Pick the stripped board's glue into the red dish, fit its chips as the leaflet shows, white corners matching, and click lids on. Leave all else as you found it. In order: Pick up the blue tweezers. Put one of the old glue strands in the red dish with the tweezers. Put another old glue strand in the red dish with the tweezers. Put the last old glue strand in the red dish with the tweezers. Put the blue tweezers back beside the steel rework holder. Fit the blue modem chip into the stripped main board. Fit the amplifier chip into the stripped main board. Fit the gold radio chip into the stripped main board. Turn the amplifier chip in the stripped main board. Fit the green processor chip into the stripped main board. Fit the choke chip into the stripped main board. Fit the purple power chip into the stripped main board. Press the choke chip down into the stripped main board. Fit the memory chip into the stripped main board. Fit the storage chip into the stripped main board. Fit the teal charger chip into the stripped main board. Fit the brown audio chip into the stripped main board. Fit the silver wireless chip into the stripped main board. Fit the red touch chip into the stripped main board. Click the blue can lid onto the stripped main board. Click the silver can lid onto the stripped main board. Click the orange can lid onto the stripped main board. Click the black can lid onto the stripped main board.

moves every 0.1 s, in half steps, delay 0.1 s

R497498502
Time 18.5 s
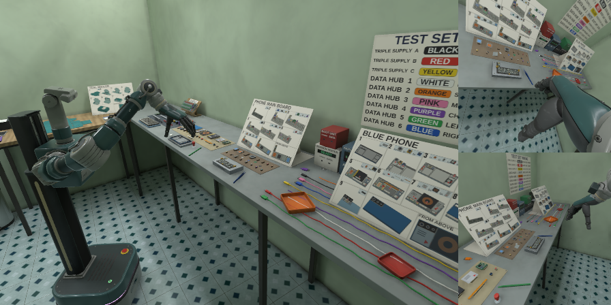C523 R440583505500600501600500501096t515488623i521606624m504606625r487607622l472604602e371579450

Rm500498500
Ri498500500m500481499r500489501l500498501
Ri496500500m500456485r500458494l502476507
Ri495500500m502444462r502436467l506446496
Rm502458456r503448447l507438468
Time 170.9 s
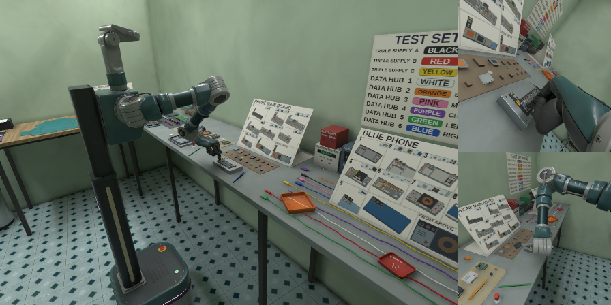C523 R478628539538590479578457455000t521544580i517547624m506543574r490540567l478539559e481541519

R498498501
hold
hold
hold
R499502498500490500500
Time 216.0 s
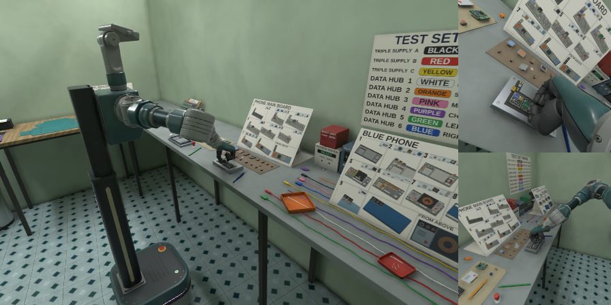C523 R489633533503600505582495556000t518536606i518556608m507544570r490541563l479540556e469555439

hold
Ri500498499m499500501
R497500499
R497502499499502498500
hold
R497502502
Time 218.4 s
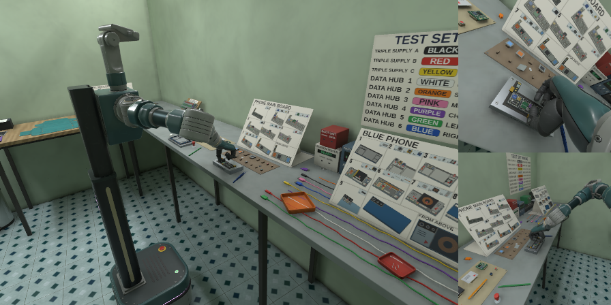C523 R490631532504600504583494556005t517533606i518561608m506544574r490540566l478539559e469555438

R496490500503520493500
R496490500505528490500
R496492500504534488500
R494492501504538488500
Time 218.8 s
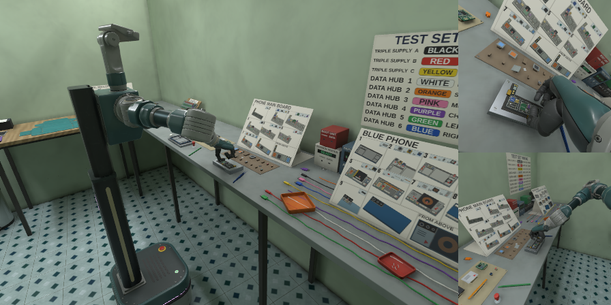C523 R490630532511599506591488540005t517533606i518561608m506544574r490540566l478539559e471556441

R494492501504540488500
R491494501503538486500
R490494499500538486500e534508561
R491496501499538487500e534510566
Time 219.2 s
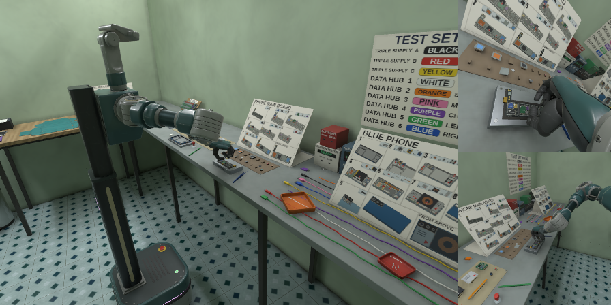C523 R489628532521598505597479514005t517533606i518561608m506544574r490540566l478539559e477559451

R491496501499538487500
R489496502499538487500
R489496502498538485500e524518577
R489498502496540486500e524508584
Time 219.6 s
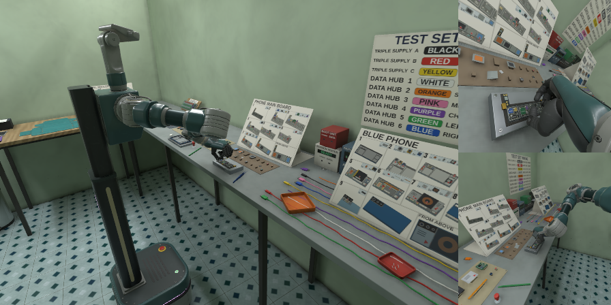C523 R488627532530595498595470488005t517533606i518561608m506544574r490540566l478539559e483562466

R488500503495538489500e527458611
R489498502494538487500
R493492500492538486500
R490494499493536488500e499426619
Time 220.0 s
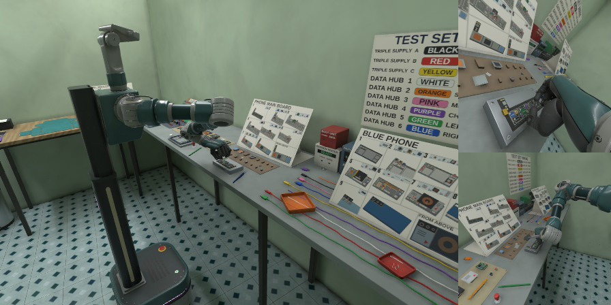C523 R486627532536592487585461465005t517533606i518561608m506544574r490540566l478539559e487553489

R490492499495530492500e492442592
R490494499495518496500e495468548
Re498488515
hold
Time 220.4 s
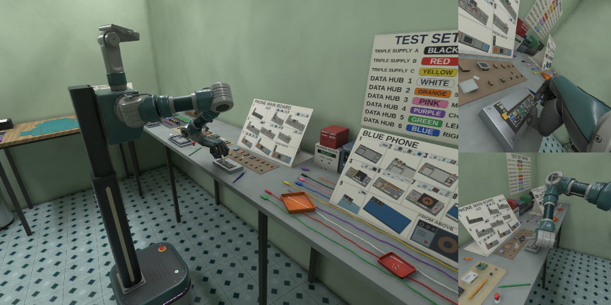C523 R485626532538590479578457455005t517533606i518561608m506544574r490540566l478539559e486545502

hold
hold
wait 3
R497500502
hold
